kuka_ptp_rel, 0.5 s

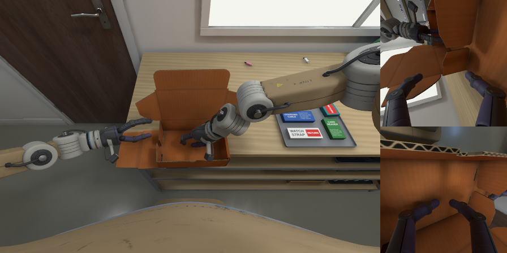R joints 81 13 -115 99 -35 -17 79, 350 3 844, 13 46 -88, -1 88 47, 19, tips 0 -17 144, 0 19 147. L joints 37 56 -85 95 7 28 40, 380 151 901, 37 -91 -20, 4 23 -97, 87, tips 0 53 146, 0 -51 147. Torso joints 545. Base. Head 0 58. Camera 84 2 1400, 52 0 -85, 0 -100 0

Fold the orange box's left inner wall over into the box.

R: PTP_REL {A1 0.00, A2 -0.05, A3 0.00, A4 -0.02, A5 -0.03, A6 -0.02, A7 0.04}
R: GRIP(44.9)
R: SET_thumb({thumb_x 0.0, thumb_y 1.2, thumb_z 1.0})
L: PTP_REL {A1 2.33, A2 -2.80, A3 2.37, A4 -8.62, A5 -2.22, A6 4.57, A7 4.44}
L: GRIP(86.5)
